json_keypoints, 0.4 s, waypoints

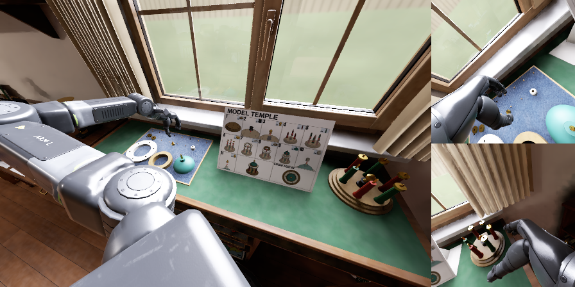R 627 -196 199, 1 80 -60, 100 -4 -4, 96, tips 15 -12 123, 21 106 124, 4 106 125, -13 107 122, -28 104 102. L 223 669 146, 0 -1 -100, -87 -49 0, 48, tips 15 -15 125, 24 -78 126, 6 -78 125, -10 -40 66, -21 -39 60. Base. Head 54 41. Camera 70 69 583, 41 61 -68, 80 -59 -5
{"right": {"points": [625.8, -292.6, 271.2, 568.8, -194.1, 201.8, 684.7, -198.7, 197.1], "thumb": [15.0, -12.0, 123.1], "index": [21.1, 105.7, 124.2], "middle": [4.0, 106.2, 125.3], "ring": [-12.5, 106.7, 121.6], "little": [-28.1, 104.4, 102.2]}, "left": {"points": [222.7, 669.7, 266.3, 192.9, 652.4, 146.4, 252.2, 685.5, 146.1], "thumb": [14.5, -15.2, 124.5], "index": [23.9, -78.1, 125.8], "middle": [6.5, -78.2, 125.2], "ring": [-9.8, -40.4, 66.0], "little": [-21.4, -38.6, 59.6]}, "base": [0.0, 0.0, 0.000], "head": [0.938, 0.714]}

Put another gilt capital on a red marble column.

{"right": {"points": [625.9, -292.2, 271.1, 568.8, -193.7, 201.7, 684.6, -198.3, 196.9]}, "left": {"points": [153.9, 806.0, 224.3, 133.7, 778.6, 104.3, 174.3, 833.5, 104.3], "thumb": [14.7, -15.0, 124.5], "index": [23.8, -78.2, 125.8], "little": [-21.0, -39.1, 59.3]}, "base": [0.1, -0.1, 0.000]}
